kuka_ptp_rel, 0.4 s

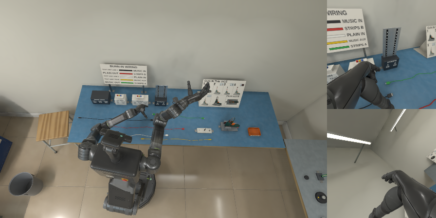R joints 84 -3 16 112 -35 -76 60, 462 -406 786, 99 -7 14, -11 -96 26, 96, tips 15 -12 123, 21 106 124, 4 106 125, -13 107 122, -28 104 102. L joints 45 13 -52 100 19 -73 82, 519 -61 190, 10 -57 -82, -98 -18 0, 71, tips 15 12 123, 15 -104 124, 6 -44 75, -10 -40 66, -22 -39 60. Torso joints 368. Base. Camera -273 -281 1710, 49 4 -87, 18 -98 5

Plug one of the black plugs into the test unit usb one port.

L: PTP_REL {A1 -4.32, A2 0.05, A3 -1.34, A4 -3.87, A5 -3.52, A6 6.70, A7 -0.23}
L: GRIP(55.9)
L: SET_thumb({thumb_x 0.1, thumb_y -11.9, thumb_z 1.0})
L: SET_index({index_x 0.1, index_y 14.4, index_z 1.4})
